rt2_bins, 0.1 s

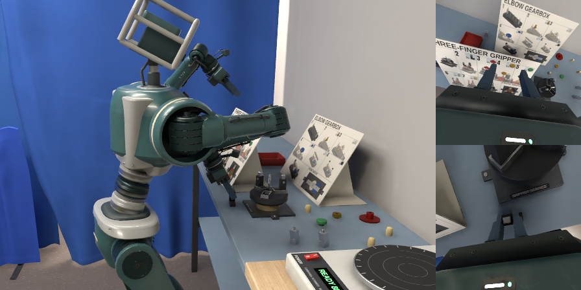R 331 48 37, 47 -17 -86, -32 -95 1, 19. L 443 279 371, 70 -12 -70, -17 -99 1, 50. Base. Camera -362 -1305 580, 41 88 -23, 91 -42 3

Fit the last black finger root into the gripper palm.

0 128 128 143 128 128 128 254 128 128 128 128 128 128 139 128 128 128
